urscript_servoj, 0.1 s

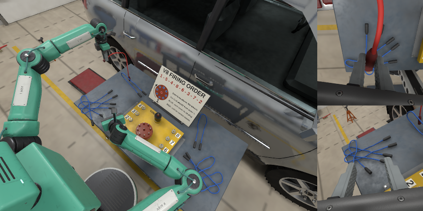R joints 81 22 -79 126 -133 48 49, 449 156 297, 30 85 -44, 93 -37 -8, 46. L joints 118 43 -119 55 -67 100 -4, 698 477 344, -10 -2 -100, -21 -98 4, 15. Torso joints 699. Base. Camera 305 -279 1023, 43 30 -85, 64 -76 6
servoj([1.4069, 0.3826, -1.3814, 2.1997, -2.3185, 0.8456, 0.8635]) # right
rq_move(148) # right
servoj([2.0648, 0.7468, -2.0725, 0.9514, -1.1624, 1.7454, -0.0745]) # left
rq_move(219) # left
set_torso([0.699])
set_base([0.000, 0.000, 0.0000])

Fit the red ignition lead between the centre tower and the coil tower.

servoj([1.3660, 0.3172, -1.4008, 2.1663, -2.4275, 0.8667, 0.8867]) # right
servoj([2.1390, 0.7921, -2.0478, 1.0635, -1.1916, 1.7730, -0.2675]) # left
rq_move(255) # left
set_base([0.000, 0.000, -0.0002])
